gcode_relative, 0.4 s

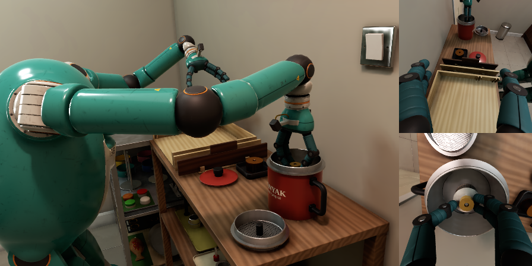R 600 -279 126, 0 0 -100, -35 94 0, 29, tips 0 -24 145, 12 23 147, -12 23 147. L 520 216 272, 12 -82 -56, -99 -16 2, 126, tips 0 75 145, 12 -74 147, -12 -74 147. Camera 188 -981 479, 22 93 -31, 96 -25 -7

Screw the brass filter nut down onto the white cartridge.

T1 G91 G1 X1.4 Y1.6 Z-0.2 A0.1 B0.1 C45.9 S29.0
